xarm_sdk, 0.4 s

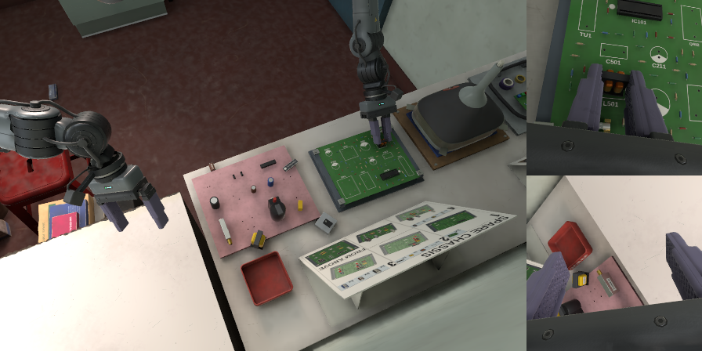R 360 -272 271, 59 -5 -80, -56 -75 -36, 94. L 417 433 55, 74 -21 -64, -28 -96 0, 25. Base. Camera 697 -187 970, -37 24 -90, 55 84 0
right.set_servo_cartesian([359.5, -272.3, 271.1, -155.8, -28.1, -48.7])
right.set_gripper_position(850)
left.set_servo_cartesian([417.3, 432.9, 54.8, 179.7, -50.0, -15.8])
left.set_gripper_position(225)
base.move(0.0, 0.0, 0.0)

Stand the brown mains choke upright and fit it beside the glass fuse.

right.set_servo_cartesian([359.2, -272.9, 271.1, -155.9, -28.1, -48.7])
left.set_servo_cartesian([414.7, 430.7, 47.4, 179.2, -49.0, -13.1])
left.set_gripper_position(0)
base.move(-0.1, 0.0, 0.0)
